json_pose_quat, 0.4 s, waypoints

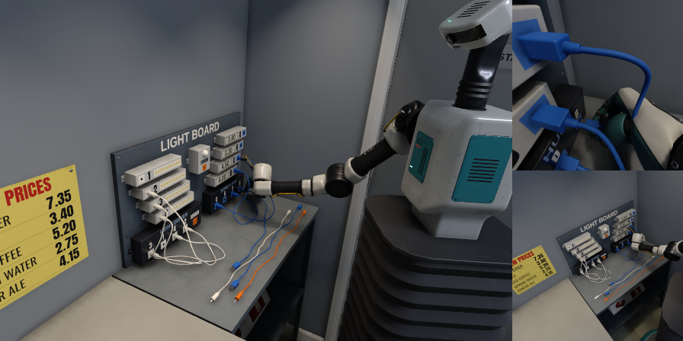R 502 -618 46, 52 -28 -81, -46 -89 1, 3, tips 14 34 125, 16 58 126, 6 45 63, -10 43 56, -22 42 51. Base. Camera 464 765 701, 0 -93 -38, -100 -3 6
{"arm": {"position": [0.502, -0.618, 0.046], "rotation": [0.080, 0.924, -0.224, 0.298], "gripper": 0.003, "thumb": [0.014, 0.034, 0.125], "index": [0.016, 0.058, 0.126], "middle": [0.006, 0.045, 0.063], "ring": [-0.010, 0.043, 0.056], "little": [-0.022, 0.042, 0.051]}, "base": [0.000, 0.000, 0.000]}

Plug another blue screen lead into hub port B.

{"arm": {"position": [0.500, -0.617, 0.046], "gripper": 0.001, "thumb": [0.017, 0.050, 0.120], "index": [0.018, 0.042, 0.120], "middle": [0.006, 0.046, 0.063], "ring": [-0.010, 0.043, 0.055]}}
